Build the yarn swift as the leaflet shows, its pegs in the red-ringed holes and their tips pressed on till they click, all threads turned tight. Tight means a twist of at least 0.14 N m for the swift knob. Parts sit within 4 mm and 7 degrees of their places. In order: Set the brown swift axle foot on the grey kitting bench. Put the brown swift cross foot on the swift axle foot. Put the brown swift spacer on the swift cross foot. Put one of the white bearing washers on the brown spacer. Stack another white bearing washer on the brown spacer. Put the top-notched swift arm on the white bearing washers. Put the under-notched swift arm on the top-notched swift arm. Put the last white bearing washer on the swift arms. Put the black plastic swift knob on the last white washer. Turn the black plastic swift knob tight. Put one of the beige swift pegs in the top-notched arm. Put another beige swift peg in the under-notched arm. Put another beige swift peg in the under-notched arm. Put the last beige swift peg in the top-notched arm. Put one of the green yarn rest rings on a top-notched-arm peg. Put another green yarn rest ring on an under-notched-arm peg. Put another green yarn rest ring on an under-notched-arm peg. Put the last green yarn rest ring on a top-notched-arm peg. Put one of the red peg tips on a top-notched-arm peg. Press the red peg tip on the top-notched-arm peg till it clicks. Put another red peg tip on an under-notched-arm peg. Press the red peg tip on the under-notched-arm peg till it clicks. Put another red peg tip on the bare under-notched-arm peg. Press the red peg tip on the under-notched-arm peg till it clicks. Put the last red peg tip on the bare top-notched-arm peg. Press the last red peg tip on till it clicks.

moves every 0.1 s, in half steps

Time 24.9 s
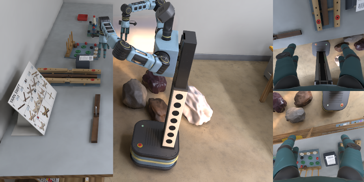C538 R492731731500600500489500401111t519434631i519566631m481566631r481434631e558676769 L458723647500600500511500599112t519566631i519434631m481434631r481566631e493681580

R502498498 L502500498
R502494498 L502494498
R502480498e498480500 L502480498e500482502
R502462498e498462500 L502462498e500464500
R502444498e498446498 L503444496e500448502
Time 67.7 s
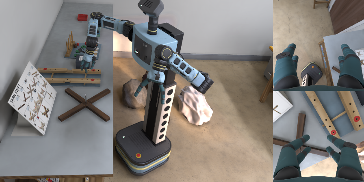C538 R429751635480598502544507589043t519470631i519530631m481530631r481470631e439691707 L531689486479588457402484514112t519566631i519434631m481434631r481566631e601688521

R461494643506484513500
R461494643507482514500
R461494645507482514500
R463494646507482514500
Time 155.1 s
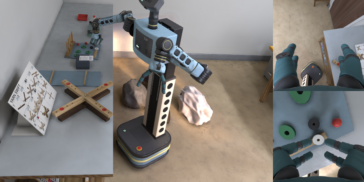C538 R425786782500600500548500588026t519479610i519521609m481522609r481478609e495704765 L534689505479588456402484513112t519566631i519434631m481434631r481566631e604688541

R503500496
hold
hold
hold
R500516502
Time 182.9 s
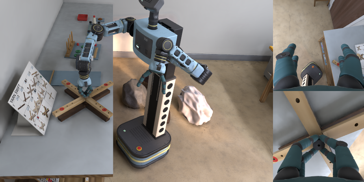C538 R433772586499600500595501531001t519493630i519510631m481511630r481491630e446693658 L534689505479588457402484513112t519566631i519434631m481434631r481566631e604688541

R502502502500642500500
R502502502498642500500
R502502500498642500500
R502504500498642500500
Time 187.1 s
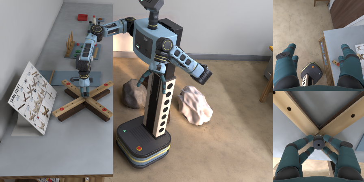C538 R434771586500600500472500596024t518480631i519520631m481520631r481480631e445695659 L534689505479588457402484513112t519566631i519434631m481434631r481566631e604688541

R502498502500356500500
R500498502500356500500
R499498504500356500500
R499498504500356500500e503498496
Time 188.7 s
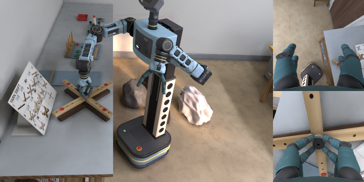C538 R433771586500600500425500434017t518484631i519517631m481517631r481483631e445696660 L534689505479588457402484513112t519566631i519434631m481434631r481566631e604688541

Rt500504500i500496500m500496500r500504500
Rt500504500i500496500
Rt500504500i500496500m500496500r500504500
Rt500504500i500496500m500496500r500504500
Rt500505500i500496500r500501500
Rt500505500i500496500m500496500r500499500
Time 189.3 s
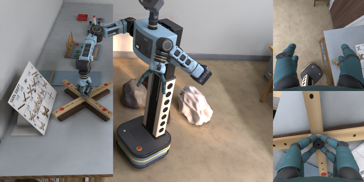C538 R434771586500600500425500434007t519489631i519512631m481513631r481486631e445696660 L534689505479588457402484513112t519566631i519434631m481434631r481566631e604688541

Rt500505500i500501500m500495500
Rt500506499
Rt500506499m500494500
Rm500493499
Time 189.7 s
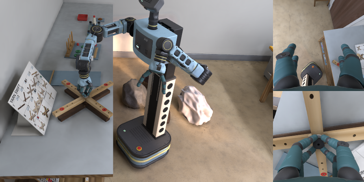C538 R434771586500600500425500434006t519491632i519513631m481512632r481485631e445696660 L534689505479588457402484513112t519566631i519434631m481434631r481566631e604688541

Rm500492499
Rt499505498i500496499m500493497r500504499
Rt499508496i500491497m500489495r500509497
Rt499512495i500486495m500484492r500513495
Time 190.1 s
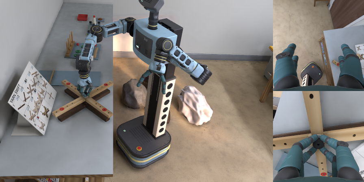C538 R433771586500600500425500434002t519492632i519511630m481510632r481488630e445696659 L534689505479588457402484513112t519566631i519434631m481434631r481566631e604688541

Ri500487495r500512495
R501500504500508500500t499511495
R501500504500522500500
R499500504500552500500
R500498502500586500500
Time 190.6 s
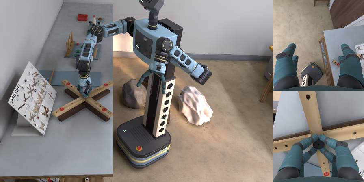C538 R433771586500600500418500443001t520493631i519510630m481509632r481489630e445696660 L534689505479588457402484513112t519566631i519434631m481434631r481566631e604688541

R502498502500612500500
R502500502500626500500
R501500504500632500500
R501500504500634500500
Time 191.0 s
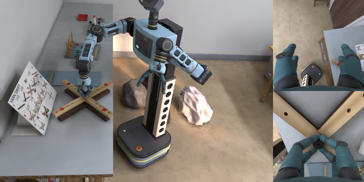C538 R433771586500600500400500506000t520493631i519510630m481509632r481489630e445696659 L534689505479588457402484513112t519566631i519434631m481434631r481566631e604688541

R501500504500634500500
R502500502500634500500
R502500502500632500500e505488495
R502500502500632502500
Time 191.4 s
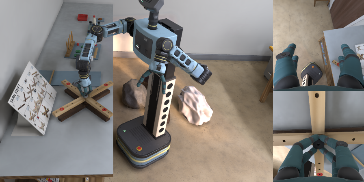C538 R433771586501600500432500574000t520494631i519510630m481509632r481489630e445695659 L534689505479588457402484513112t519566631i519434631m481434631r481566631e604688541

R502500502500634502500
R502500502500634500500
R502500502500634500500
R499500504500634500500
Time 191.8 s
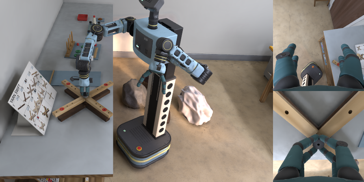C538 R433771586500600500502500600000t520494631i519510630m481509632r481489630e445694659 L534689505479588457402484513112t519566631i519434631m481434631r481566631e604688541

R499500504500634500500
R502500502500634500500
R502500502500634500500
R502500502500634502500
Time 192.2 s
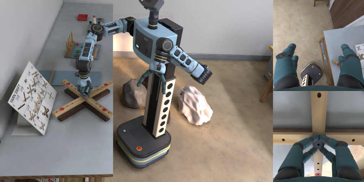C538 R433771586500600500571500570000t520494631i519510630m481509632r481489630e445693658 L534689505479588457402484513112t519566631i519434631m481434631r481566631e604688541

R500500502500634500500
R500500502500634500500
R500500502500634500500
R500500502500634500500
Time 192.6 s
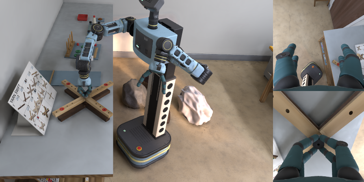C538 R433771586500600500599500511000t520494631i519510630m481509632r481489630e445692658 L534689505479588457402484513112t519566631i519434631m481434631r481566631e604688541

R500500502500632500500
R500500502500632500500
R500500502500634500500
R500500502500634500500e505488493 Le498502500
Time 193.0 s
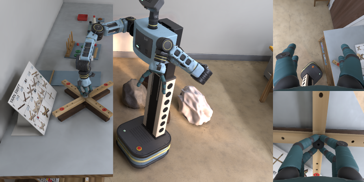C538 R433771586500600500573500432000t520493631i519510630m481509631r481489630e446692658 L534689505479588457402484513112t519566631i519434631m481434631r481566631e604688541

R499500504500620500500
R499500504500594500500
R499500504500562500500
hold
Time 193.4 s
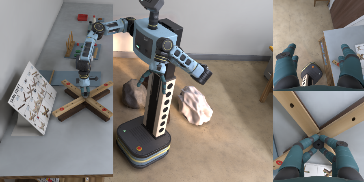C538 R433771586500600500523500403000t520494631i519510630m481509631r481489630e446690657 L534689505479588457402484513112t519566631i519434631m481434631r481566631e604688541

hold
R502500502500504500500
hold
hold
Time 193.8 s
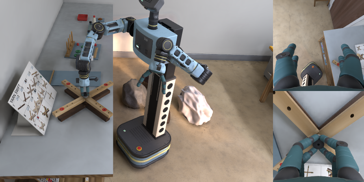C538 R433771586500600500518500402000t520494631i519510630m481509631r481489630e446690657 L534689505479588457402484513112t519566631i519434631m481434631r481566631e604688541

Rt499509496r500510496
Rt499504497i500494497m500491496r500506498
Rt499494499i500503499m500502498r500497500
Rt499488500i500509501m500510500r500492501
Rt499487500i500510501m500511500r500491501
Rt499488500i500510501m500511500r500491501
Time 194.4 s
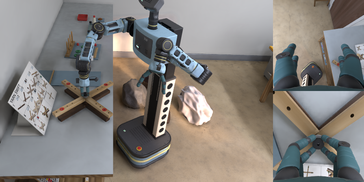C538 R433771586500600501518500402016t519484631i519516631m481516631r481483631e446690657 L534689505479588457402484513112t519566631i519434631m481434631r481566631e604688541

Rt499495500i500505501m500506500r500496501
Rt500499500i500501500m500502500r500499500
R499498504500498500500t500502500m500499500
R499498504500484500500
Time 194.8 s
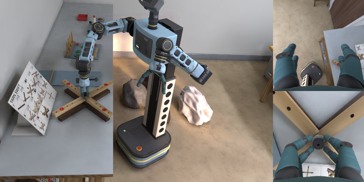C538 R433771586500600501518500402025t519479631i519521631m481521631r481479631e446690657 L534689505479588457402484513112t519566631i519434631m481434631r481566631e604688541

R499498504500464500500
R502498502500430500500
R502498502498400500500
R502498502498378500500
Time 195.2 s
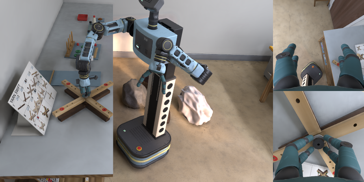C538 R433771586500600501549500413024t519480631i519520631m481520631r481480631e446690657 L534689505479588457402484513112t519566631i519434631m481434631r481566631e604688541

R501500504500368500500
R501500504500364500500
R499498504500364500500
R499498504500364500500
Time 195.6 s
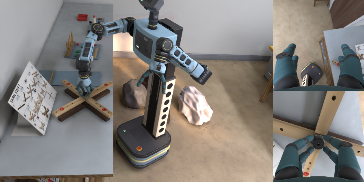C538 R433771586500600500596500471024t519480631i519520631m481520631r481480631e446692658 L534689505479588457402484513112t519566631i519434631m481434631r481566631e604688541

R502498502498364500500
R502500502498364500500
R502500502500364502500
R502498502500364502500
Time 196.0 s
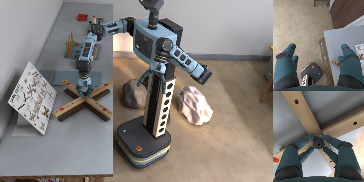C538 R433771586500600500592500538024t519480631i519520631m481520631r481480631e445693658 L534689505479588457402484513112t519566631i519434631m481434631r481566631e604688541

R501498504500364500500
R501498504500364500500
R501500504500364500500
R501500504498364500500
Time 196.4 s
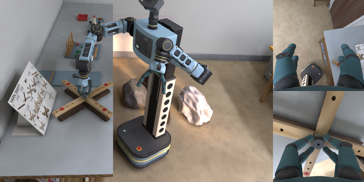C538 R433771586500600500530500595024t519480631i519520631m481520631r481480631e445694659 L534689505479588457402484513112t519566631i519434631m481434631r481566631e604688541

R500500502498364500500
R500498502500364500500
R500498502500364500500
R501498504500362500500
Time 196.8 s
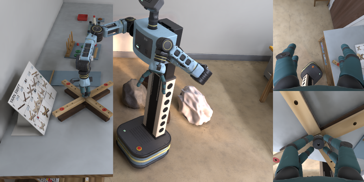C538 R433771586500600500463500593024t519480631i519520631m481520631r481480631e445696659 L534689505479588457402484513112t519566631i519434631m481434631r481566631e604688541

R501498504500362500500
R501500504498364500500e500500498
R502500502498364500500
R500498502500364500500
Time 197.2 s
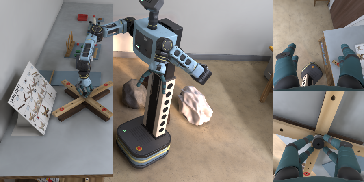C538 R433771586500600500405500530024t519480631i519520631m481520631r481480631e445696659 L534689505479588457402484513112t519566631i519434631m481434631r481566631e604688541

R502498502500364500500
R502498502500364500500
R501498504500364500500
R499498504500364500500
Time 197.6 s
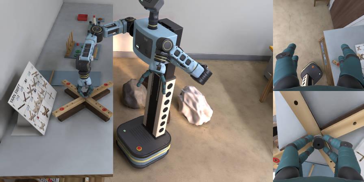C538 R434771586500600500411500454024t519480631i519520631m481520631r481480631e445696659 L534689505479588457402484513112t519566631i519434631m481434631r481566631e604688541

R499498504500368500500
R502500502500392500500
R502500502500420500500
R502500502500454500500
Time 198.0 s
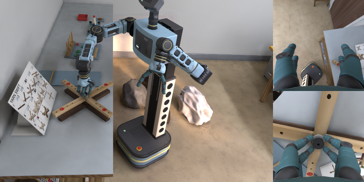C538 R433771586500600500457500410024t519480631i519520631m481520631r481480631e445697659 L534689505479588457402484513112t519566631i519434631m481434631r481566631e604688541

hold
hold
R501498504500498500500t500504500i500495500m500495500r500505500
hold
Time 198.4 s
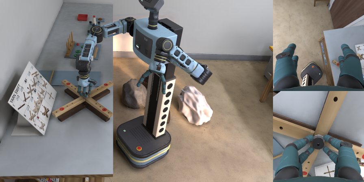C538 R433771586500600500466500406023t519481631i519520631m481519631r481480631e445697659 L534689505479588457402484513112t519566631i519434631m481434631r481566631e604688541

Rt500504500i500495500
Rt500504500i500495500m500495500r500505500
Rt500504500i500495500m500495500r500505500
Rt500504500i500495500m500495500r500505500
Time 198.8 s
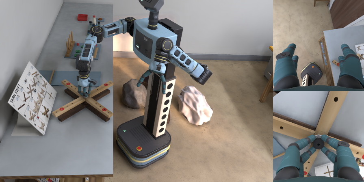C538 R433771586500600501466500406011t519486631i519514631m481514631r481486631e445697659 L534689505479588457402484513112t519566631i519434631m481434631r481566631e604688541

Rt500504500i500495500m500501500r500505500
Rt500501500i500497499m500496499r500503499
Rt500504498i500492496m500492496r500508496
Rt500507496i500488494m500486494r500512494
R500500502500502500500i500488494r500512494
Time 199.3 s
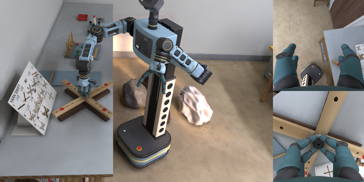C538 R433771586500600501466501406005t519489630i519511631m481511630r481489630e445697659 L534689505479588457402484513112t519566631i519434631m481434631r481566631e604688541

R501498504500516500500
R501498504498536500500
R501498504498570500500
R500496502500600500500
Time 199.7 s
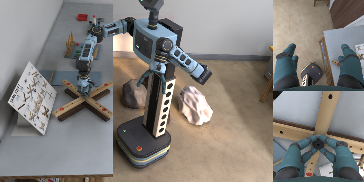C538 R433771586500600500450500414003t519490629i519510630m481510630r481490630e445697660 L534689505479588457402484513112t519566631i519434631m481434631r481566631e604688541

R502496502500622500500r500510496
R502498502500632500500
R502498502500636500500e503494495
R501498504500636500500
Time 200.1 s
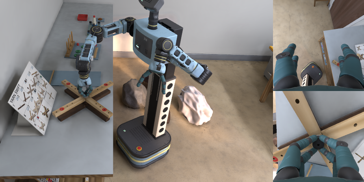C538 R433771586500600500405501468003t519490629i519510630m481510630r481490630e445697659 L534689505479588457402484513112t519566631i519434631m481434631r481566631e604688541

R499496504500636500500
R499496504500636502500
R500498502500638502500
R502498502498638502500
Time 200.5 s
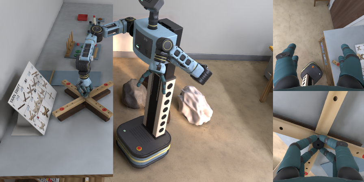C538 R433771586500600501410500544003t519490629i519509630m481510630r481490630e445696659 L534689505479588457402484513112t519566631i519434631m481434631r481566631e604688541

R502498502498638500500
R500498502500636500500
R500498502500636500500
R500498502500636500500e504492491
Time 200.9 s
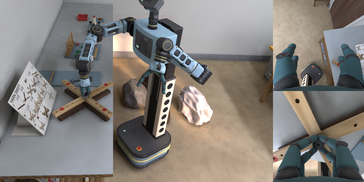C538 R433771586500600500468500595003t519490629i519510630m481510630r481490630e445696659 L534689505479588457402484513112t519566631i519434631m481434631r481566631e604688541

R500498502500636500500
R500498502500636500500
R500498502500638502500
R500498502500638500500
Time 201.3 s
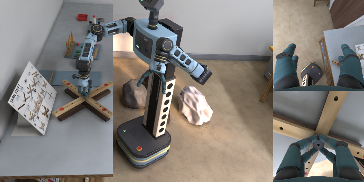C538 R433771586500600500544500590003t519490629i519510630m481510630r481490630e445694659 L534689505479588457402484513112t519566631i519434631m481434631r481566631e604688541

R500498502500636500500
R500498502500636500500
R499498504500636500500
R500498502500636500500
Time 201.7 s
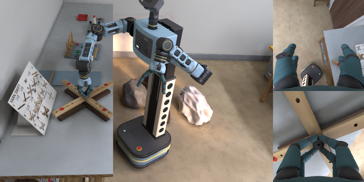C538 R433771586500600500594500533003t519490629i519510630m481510630r481490630e445693659 L534689505479588457402484513112t519566631i519434631m481434631r481566631e604688541

R500498502500638500500
R502498502500638500500
R502498502500636500500e506488491
R502498502500636500500
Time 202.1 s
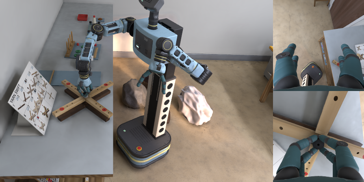C538 R433771586500600500590500456003t519490629i519510630m481510630r481490630e445692658 L534689505479588457402484513112t519566631i519434631m481434631r481566631e604688541

R500498502500636500500
R499498504500632500500
R499498504500610500500
R499498504500580500500
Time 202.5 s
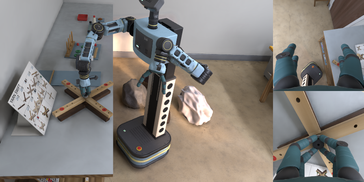C538 R433771586500600500537500407003t519490629i519510630m481510630r481490630e446690657 L534689505479588457402484513112t519566631i519434631m481434631r481566631e604687541

R499498504500546500500
R502498502
hold
hold
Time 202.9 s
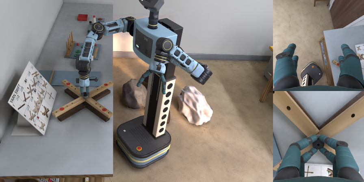C538 R433771586500600500518501402003t519490629i519510630m481510630r481490630e446690657 L534689505479588457402484513112t519566631i519434631m481434631r481566631e604687541

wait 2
Rt500501500i500495498m500495498r500505498
Rt500495501i500504500m500504500r500497500
Rt500491502i500510501m500509501r500491501
Rt499491501i500511501m500510501r500490500
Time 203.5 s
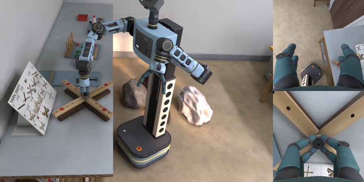C538 R433771586500600500518500402014t519484631i519515630m481514630r481486631e446690657 L534689505479588457402484513112t519566631i519434631m481434631r481566631e604687541

Rt499492501i500510501m500510501r500490501
Rt500497501i500505501m500505501r500495501
Ri500501500m500501500r500499500
R501498504500498500500t500501500
R501498504500486500500i500499500r500501500
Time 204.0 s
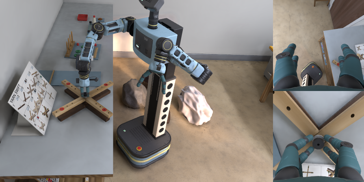C538 R433771586500600500518501402025t519479632i519521631m481521631r481479631e446690657 L534689505479588457402484513112t519566631i519434631m481434631r481566631e604687541

R499498504500466500500
R500498502500430500500
R500498502500398500500
R501498504500378500500
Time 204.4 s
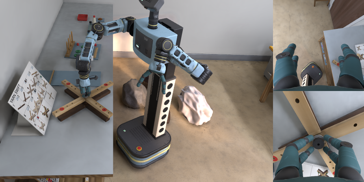C538 R433771586500600501549501413024t518480631i519520631m481520631r481480631e446691657 L534689505479588457402484513112t519566631i519434631m481434631r481566631e604687541

R501498504500368500500
R501500504500366500500
R501500504500364500500
R502500502500364500500
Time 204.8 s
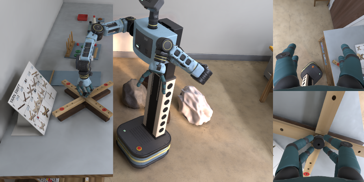C538 R433771586500600500595500470024t518480631i519520631m481520631r481480631e446692658 L534689505479588457402484513112t519566631i519434631m481434631r481566631e604687541

R502498502500364500500
R500498502500364500500
R502498502500364500500
R501500504500362500500
